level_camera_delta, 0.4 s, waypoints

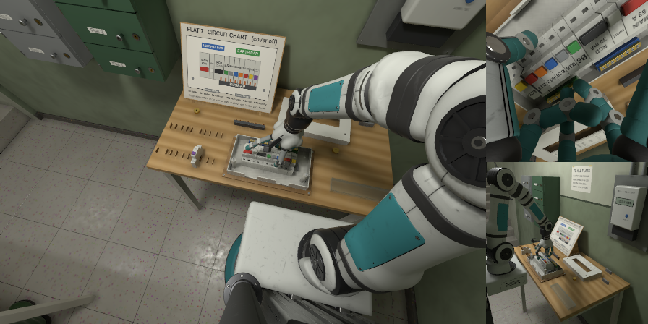R 133 646 375, -10 99 6, 22 -4 97, 47, tips 0 -62 147, 111 -36 130, 10 12 147, -10 14 148, 20 7 93. Base. Camera 760, 0 90 44, 100 0 0

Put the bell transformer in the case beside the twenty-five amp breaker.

R337499519498501501498t500503499i500500500m501500500r500500500l500500500 B500500500
